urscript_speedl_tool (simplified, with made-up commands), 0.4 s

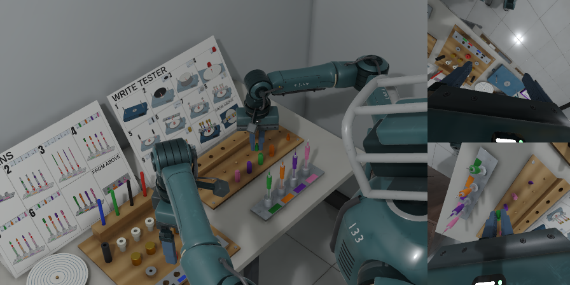R 75 1132 1241, -1 100 0, -100 -1 -1, 10. L -101 931 766, 0 100 0, -27 0 -96, 110. Base. Camera 2134, -3 67 74, 100 4 0

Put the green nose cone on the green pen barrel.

right: speedl(in_tool([0.149, -0.044, -0.056, 0.00, 0.00, -0.63]), a=5)
right: rq_move(238)
left: speedl(in_tool([0.000, 0.000, 0.000, 0.00, 0.00, 0.00]), a=5)
left: rq_move(0)
set_base([0.000, 0.000, 0.000])
